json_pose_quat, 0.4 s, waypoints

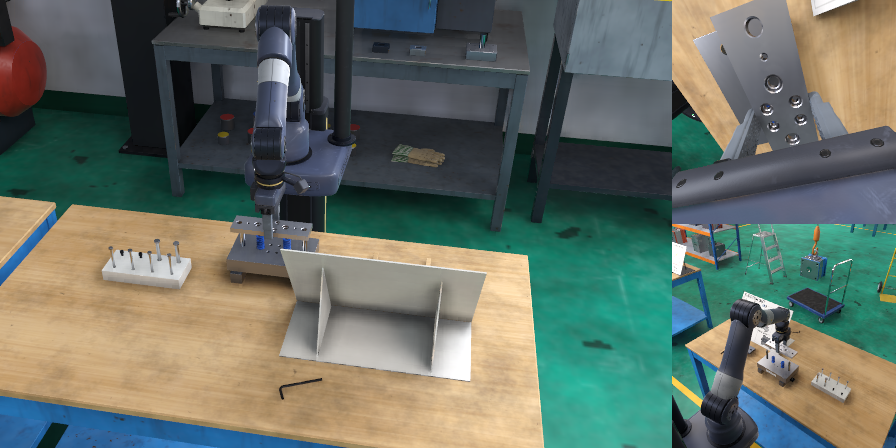R 560 92 981, 0 0 -100, 100 1 0, 56. Base. Camera 1956 489 1969, -82 -14 -56, -18 98 2
{"arm": {"position": [0.560, 0.092, 0.981], "rotation": [0.002, -0.702, -0.712, 0.001], "gripper": 0.056}, "base": [0.000, 0.000, 0.000]}

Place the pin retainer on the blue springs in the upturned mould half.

{"arm": {"position": [0.574, 0.050, 0.983], "rotation": [0.001, -0.701, -0.713, 0.002], "gripper": 0.046}}
